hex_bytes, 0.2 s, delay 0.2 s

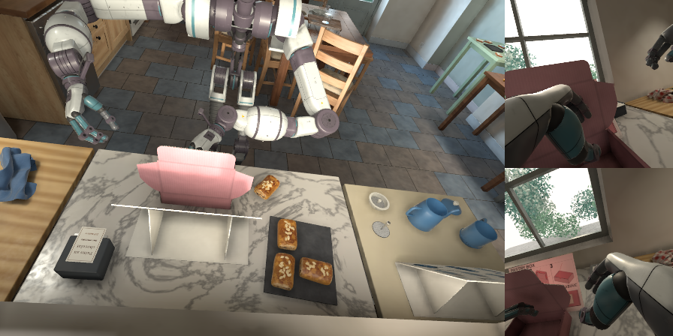R -384 646 657, 72 67 -18, -25 0 -97, 40, tips 22 27 153, 30 88 155, 6 88 154. L -128 767 647, -47 76 -44, 9 54 84, 60, tips 22 -18 153, 30 -98 155, 6 -98 155. Base. Camera 917, 13 75 65, 99 -17 0

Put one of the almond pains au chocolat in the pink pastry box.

800800800800800800A948008008008008008008008008007D08187838008008006D280084A8008007AF8008007B3801800800800
